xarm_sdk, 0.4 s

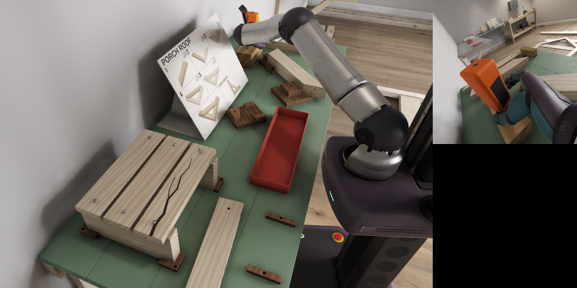R 328 -763 111, 28 -77 -58, -94 -34 0, 71, tips 15 3 124, 24 89 126, 6 90 125, -10 40 66, -21 39 60. Base. Camera 420 599 721, 3 -74 -67, -100 -5 0
arm.set_servo_cartesian([328.2, -763.0, 111.4, -179.8, -54.8, -70.5])
arm.set_gripper_position(633)
arm.move_thumb(14.8, 3.1, 124.2)
arm.move_index(23.6, 89.2, 125.6)
arm.move_middle(6.4, 90.0, 125.4)
arm.move_ring(-9.7, 40.0, 66.0)
arm.move_little(-21.1, 38.8, 59.8)
base.move(0.0, 0.0, 0.0)

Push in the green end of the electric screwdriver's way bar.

arm.set_servo_cartesian([329.9, -704.2, 143.1, -180.4, -54.1, -67.0])
arm.set_gripper_position(664)
arm.move_thumb(14.8, 2.3, 125.0)
arm.move_index(23.6, 91.5, 125.5)
arm.move_middle(6.4, 92.5, 125.3)
arm.move_ring(-9.8, 40.0, 65.9)
arm.move_little(-20.8, 38.7, 59.9)
